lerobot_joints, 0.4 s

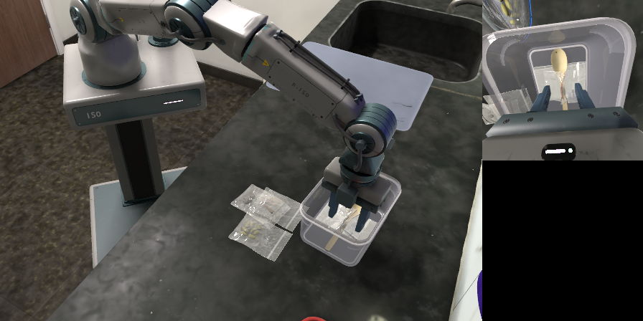R joints -27 67 19 50 -19 66 -83, 632 397 29, 1 0 -100, 81 59 1, 48. Torso joints 545. Camera 1086 46 695, -69 20 -69, 28 96 0
{"j1.pos": -27.2, "j2.pos": 66.8, "j3.pos": 19.2, "j4.pos": 49.5, "j5.pos": -19.5, "j6.pos": 65.7, "j7.pos": -82.9, "grip.pos": 44, "t1.pos": 545.0}

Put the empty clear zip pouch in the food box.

{"j1.pos": -27.0, "j2.pos": 65.4, "j3.pos": 19.3, "j4.pos": 49.8, "j5.pos": -19.3, "j6.pos": 66.9, "j7.pos": -83.0, "grip.pos": 44, "t1.pos": 545.1}
